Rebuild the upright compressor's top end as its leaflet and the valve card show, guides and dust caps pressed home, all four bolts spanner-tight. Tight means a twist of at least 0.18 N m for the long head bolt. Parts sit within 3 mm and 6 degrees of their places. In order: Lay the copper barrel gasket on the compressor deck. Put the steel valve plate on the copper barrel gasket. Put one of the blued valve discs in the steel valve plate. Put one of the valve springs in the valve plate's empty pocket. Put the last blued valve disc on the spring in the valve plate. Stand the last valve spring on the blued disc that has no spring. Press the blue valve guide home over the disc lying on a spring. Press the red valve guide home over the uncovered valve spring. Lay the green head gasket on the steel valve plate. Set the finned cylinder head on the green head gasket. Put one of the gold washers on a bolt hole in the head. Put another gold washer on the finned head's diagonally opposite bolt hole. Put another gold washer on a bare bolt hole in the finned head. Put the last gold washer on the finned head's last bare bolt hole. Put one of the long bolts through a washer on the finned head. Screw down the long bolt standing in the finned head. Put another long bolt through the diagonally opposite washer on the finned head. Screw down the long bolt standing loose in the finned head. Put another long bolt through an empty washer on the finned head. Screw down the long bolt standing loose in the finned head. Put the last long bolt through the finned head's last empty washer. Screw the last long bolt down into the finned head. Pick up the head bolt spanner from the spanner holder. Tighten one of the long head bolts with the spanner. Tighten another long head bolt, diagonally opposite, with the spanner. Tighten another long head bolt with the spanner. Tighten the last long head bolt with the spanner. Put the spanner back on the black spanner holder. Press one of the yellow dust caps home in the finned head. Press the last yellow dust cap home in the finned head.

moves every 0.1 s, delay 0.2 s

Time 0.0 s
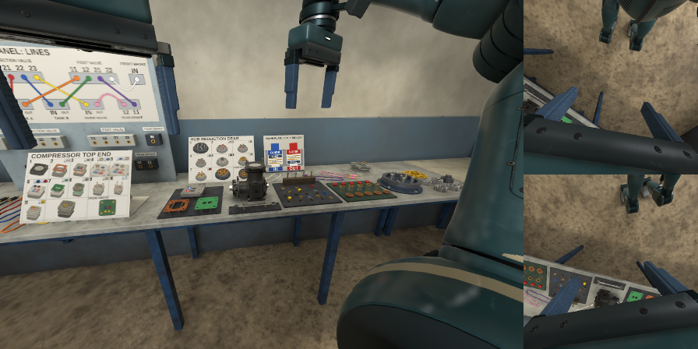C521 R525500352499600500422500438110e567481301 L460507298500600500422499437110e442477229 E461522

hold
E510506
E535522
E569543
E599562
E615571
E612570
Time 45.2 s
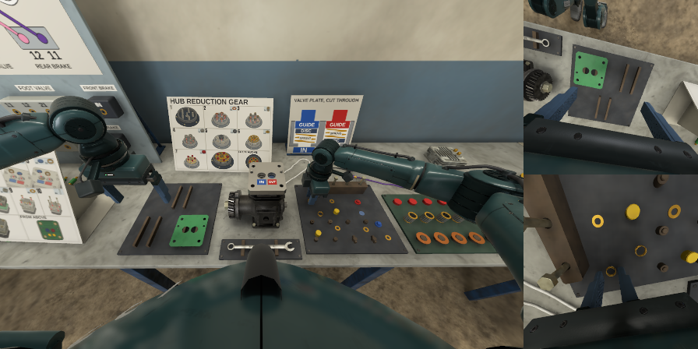C545 R543631347500600500500500400025e598561298 L425589316500600500400500500110e370540265 E500546

hold
hold
R500499500500500500489
hold
hold
hold
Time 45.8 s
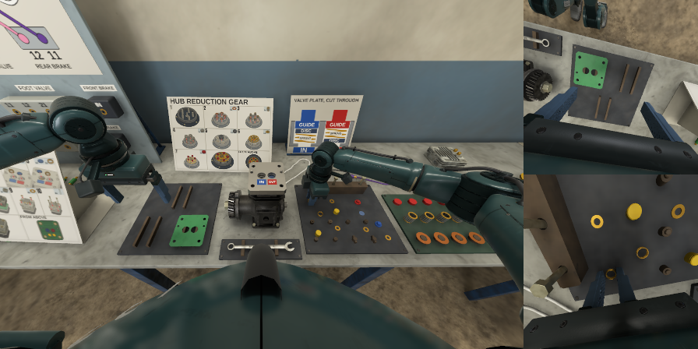C545 R543632347500600500500500400017e598562298 L425589316500600500400500500110e370540265 E500546

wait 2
R500488500
R500474500
R498461500e505481503
R496454499
R493448498
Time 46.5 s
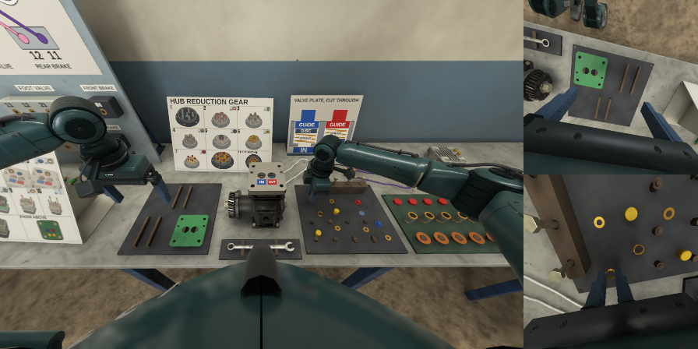C545 R543622347500600500500500400017e600557298 L425589316500600500400500500110e370540265 E500546

R490446498
R488445497
R486445496
R481447495e488475511
R474451494e481475514
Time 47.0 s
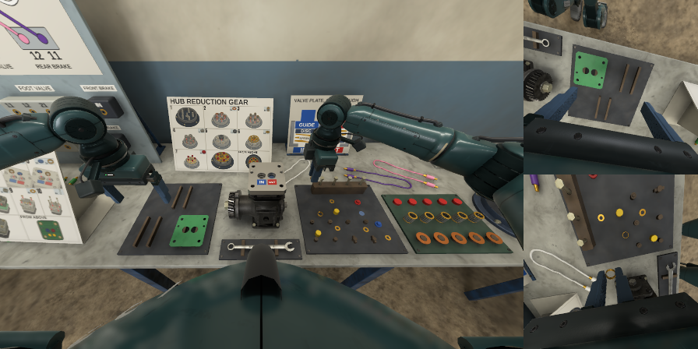C545 R538594346500600501500501400017e599546302 L425589316500600500400500500110e370540265 E500546

R463463491e474480516
R453476488
R447489486
R446497485
R449504486
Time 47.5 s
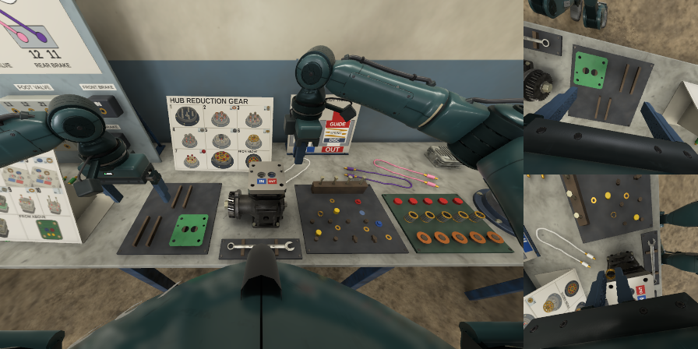C545 R520576341500600500500500400017e589537308 L425588316500600500400500500110e370540265 E500546

R455508488
R471514492
R488518497
R498513500
hold
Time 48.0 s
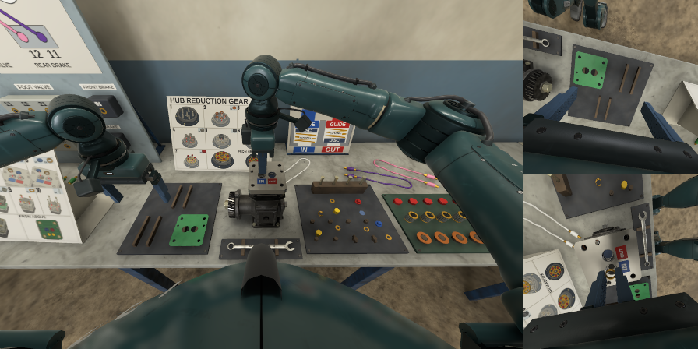C545 R499581335500600500500500400017e570539313 L425589316500600500400500500110e370540265 E500546

R500500500
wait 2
R501503500
R501505499
R500504499
hold
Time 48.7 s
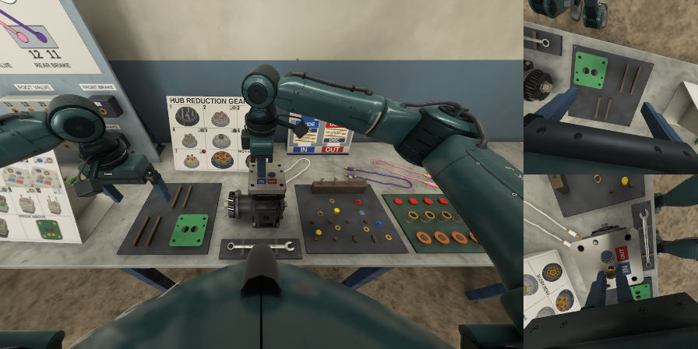C545 R499583335500600500500500400017e570541313 L425589316500600500400500500110e370540265 E500546

hold
hold
R500500500500500500505
hold
hold
hold
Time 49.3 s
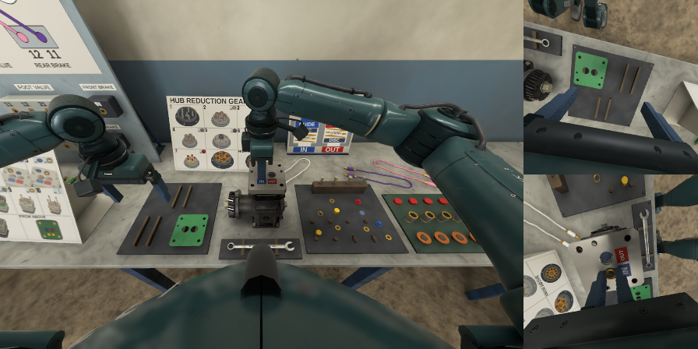C545 R499584335500600500500500400020e570541313 L425588316500600500400500500110e370540265 E500546

hold
hold
R502489500
R506479500500499500503
R523480500500495500500
R541489500500492500500e536493491
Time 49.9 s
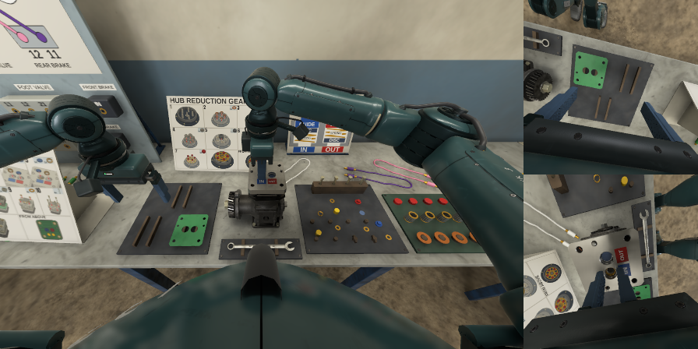C545 R499581335500600500501500400022e571539313 L425589316500600500400500500110e370540265 E500546

R553496500500490500500
R555500500500489500500
R555505499499488500500
R554509499499489499500
R553515500500489499500
